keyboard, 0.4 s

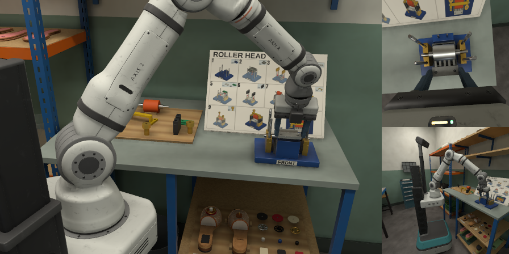R 294 442 943, 5 94 34, 99 1 -15, 65. Base. Camera 547, 0 41 91, 100 -1 0

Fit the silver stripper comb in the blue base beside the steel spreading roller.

> f7 x10
